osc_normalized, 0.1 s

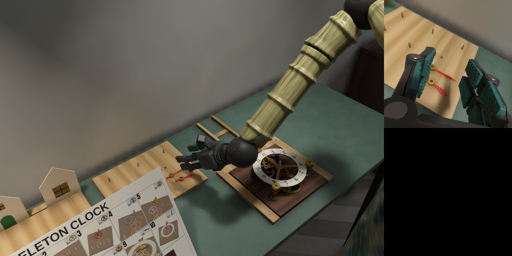R 768 -44 117, 78 27 -56, 33 -94 0, 50. Base. Camera 79 381 918, 65 -41 -64, -56 -83 -3

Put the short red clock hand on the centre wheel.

[0.027, 0.042, -0.060, -0.009, 0.016, -0.021, 0.11, -0.001, 0.000, -0.001]
